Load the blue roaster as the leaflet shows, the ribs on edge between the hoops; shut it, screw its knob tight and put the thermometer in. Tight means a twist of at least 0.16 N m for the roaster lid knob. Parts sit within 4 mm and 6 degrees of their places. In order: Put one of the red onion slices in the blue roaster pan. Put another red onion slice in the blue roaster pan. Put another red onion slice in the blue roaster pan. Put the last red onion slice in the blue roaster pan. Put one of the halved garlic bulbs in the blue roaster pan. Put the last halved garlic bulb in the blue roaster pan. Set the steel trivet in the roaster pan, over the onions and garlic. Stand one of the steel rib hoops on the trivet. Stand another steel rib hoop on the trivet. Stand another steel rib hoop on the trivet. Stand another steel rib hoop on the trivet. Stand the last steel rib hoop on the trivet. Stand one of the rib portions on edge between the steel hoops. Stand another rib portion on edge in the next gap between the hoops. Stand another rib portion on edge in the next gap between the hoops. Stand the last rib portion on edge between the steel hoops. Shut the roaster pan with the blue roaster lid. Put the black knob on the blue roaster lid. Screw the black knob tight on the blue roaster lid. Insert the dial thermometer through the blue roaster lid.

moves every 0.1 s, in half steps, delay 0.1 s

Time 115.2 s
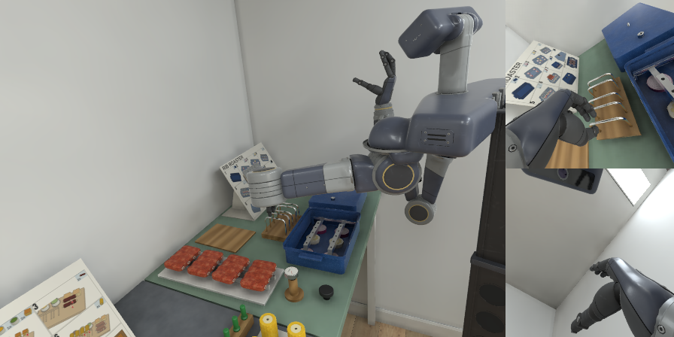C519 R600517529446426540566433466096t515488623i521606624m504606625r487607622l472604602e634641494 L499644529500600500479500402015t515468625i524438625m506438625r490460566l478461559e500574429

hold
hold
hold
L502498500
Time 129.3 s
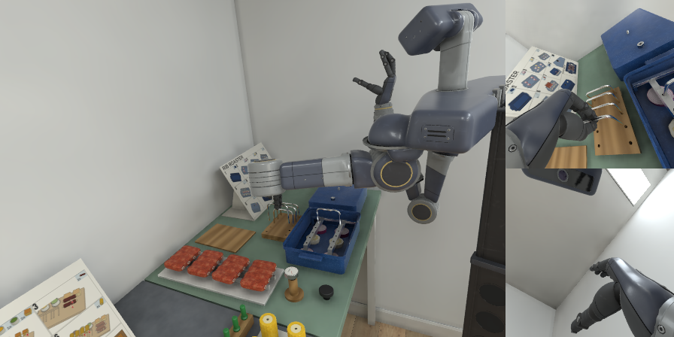C519 R600518529446426540566433466096t515488623i521606624m504606625r487607622l472604602e634641494 L508639534500600500480500402000t516458624i524450625m506451625r490459558l479460552e501568432

L544460460r499499499e499450470
L556478449r499499499l500499499
L566486441r500498499
L573486435498498498500
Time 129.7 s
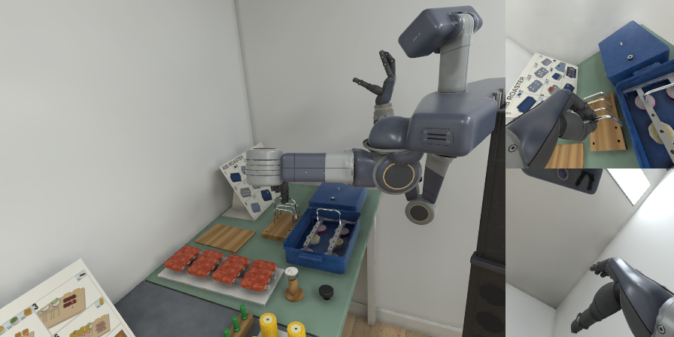C519 R600517529446426540566433466096t515488623i521606624m504606625r487607622l472604602e633642494 L518632524500600501480500402000t516458624i524450625m506451625r490458556l478459551e501557424

L577486432e505472456
L580486430500498500500e501496448
L577486434e499516448
L573488437e500520458
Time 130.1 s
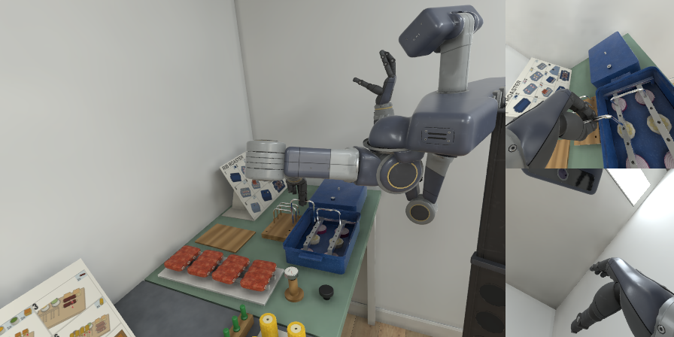C519 R600517529446426540566433466096t515488623i521606624m504606625r487607622l472604602e634641494 L535629509500600501482501402000t516458624i524450625m506451625r490457556l478458551e502555413

L562490446
L551494457
L535504469498498500500
L520516484
